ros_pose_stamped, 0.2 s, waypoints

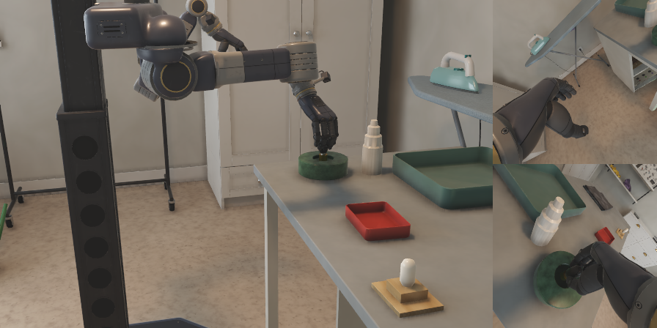R 518 18 887, 0 0 -100, 40 -92 0, 19, tips 15 30 124, 21 65 125, 4 64 125, -12 60 122, -27 62 109. L 348 448 1047, 0 0 -100, -100 0 0, 73, tips 15 -3 124, 21 -91 125, 4 -91 125, -12 -92 122, -28 -93 108. Base. Camera -3 -1386 1312, 20 93 -31, 98 -21 -2
right_pose: {position: {x: 0.5178, y: 0.0175, z: 0.8866}, orientation: {x: 0.979, y: 0.202, z: 0.001, w: 0.001}}
right_gripper: {position: 0.0194}
right_thumb: {thumb_x: 0.0155, thumb_y: 0.0301, thumb_z: 0.1237}
right_index: {index_x: 0.0213, index_y: 0.0646, index_z: 0.1252}
right_middle: {middle_x: 0.0039, middle_y: 0.0644, middle_z: 0.1245}
right_ring: {ring_x: -0.0121, ring_y: 0.0602, ring_z: 0.1219}
right_little: {little_x: -0.0272, little_y: 0.0621, little_z: 0.1093}
left_pose: {position: {x: 0.3478, y: 0.4476, z: 1.0471}, orientation: {x: 0.707, y: -0.707, z: 0.000, w: 0.002}}
left_gripper: {position: 0.0732}
left_thumb: {thumb_x: 0.0147, thumb_y: -0.0029, thumb_z: 0.1242}
left_index: {index_x: 0.0209, index_y: -0.0913, index_z: 0.1253}
left_middle: {middle_x: 0.0042, middle_y: -0.0909, middle_z: 0.1252}
left_ring: {ring_x: -0.0123, ring_y: -0.0923, ring_z: 0.1215}
left_little: {little_x: -0.0279, little_y: -0.0931, little_z: 0.1078}
base: {forward: 0.0000, left: 0.0000, turn_left: 0.000}

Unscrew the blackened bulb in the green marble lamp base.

right_pose: {position: {x: 0.5175, y: 0.0173, z: 0.8873}, orientation: {x: 0.913, y: 0.407, z: 0.000, w: 0.002}}
right_gripper: {position: 0.0031}
right_thumb: {thumb_x: 0.0164, thumb_y: 0.0443, thumb_z: 0.1192}
right_index: {index_x: 0.0203, index_y: 0.0562, index_z: 0.1225}
right_middle: {middle_x: 0.0040, middle_y: 0.0612, middle_z: 0.1238}
right_ring: {ring_x: -0.0121, ring_y: 0.0597, ring_z: 0.1219}
right_little: {little_x: -0.0270, little_y: 0.0615, little_z: 0.1093}
left_pose: {position: {x: 0.3477, y: 0.4479, z: 1.0473}, orientation: {x: 0.707, y: -0.707, z: 0.000, w: 0.001}}
left_gripper: {position: 0.0737}
left_thumb: {thumb_x: 0.0148, thumb_y: -0.0026, thumb_z: 0.1242}
left_index: {index_x: 0.0209, index_y: -0.0915, index_z: 0.1253}
left_middle: {middle_x: 0.0042, middle_y: -0.0911, middle_z: 0.1252}
left_ring: {ring_x: -0.0124, ring_y: -0.0921, ring_z: 0.1215}
left_little: {little_x: -0.0281, little_y: -0.0937, little_z: 0.1075}
